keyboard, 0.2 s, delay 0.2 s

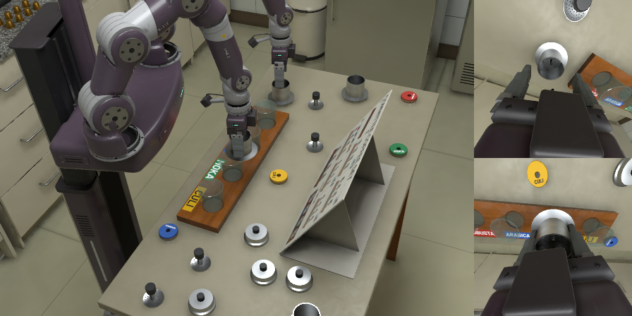R -58 999 1149, -1 100 -1, -16 -1 -99, 59. L 73 1042 1532, -1 100 -1, -16 -1 -99, 84. Base. Camera 1137, -5 67 74, 100 7 0

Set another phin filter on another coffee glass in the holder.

R> s1 x11 L> s1
